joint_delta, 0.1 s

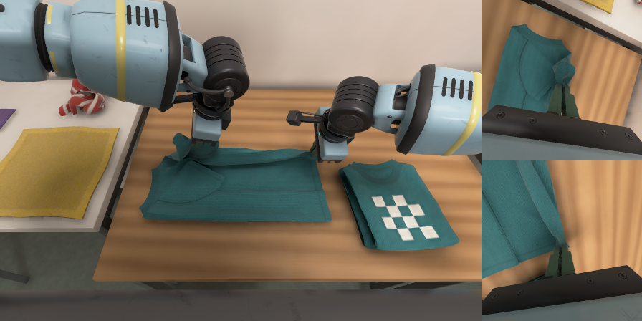R joints 111 41 -101 104 68 -70 -21, 545 -188 50, 28 1 -96, 96 -1 28, 3. L joints 129 12 -114 90 -90 86 -10, 529 98 115, 14 35 -93, 99 3 17, 4. Torso joints 416. Base. Head 0 54. Camera 182 0 513, 59 0 -81, 0 -100 0

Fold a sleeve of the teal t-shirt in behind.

R501500501497502500496502 L493496507460518509437502 B500500500 E500500
